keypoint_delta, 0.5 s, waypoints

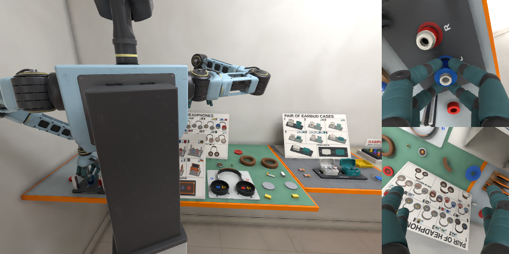R 45 211 938, 0 100 0, -93 0 -37, 112, tips 19 -66 131, 19 66 131, -19 66 131, -19 -66 131. L -507 542 740, -4 100 0, -46 -2 -89, 7, tips 20 11 129, 19 -12 130, -19 -9 130, -19 10 130. Base. Camera 590, 0 35 94, 100 0 0

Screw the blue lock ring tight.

R500500500i500500500 L501500499518501494479499508t499501500i500500499m500499499r500500500
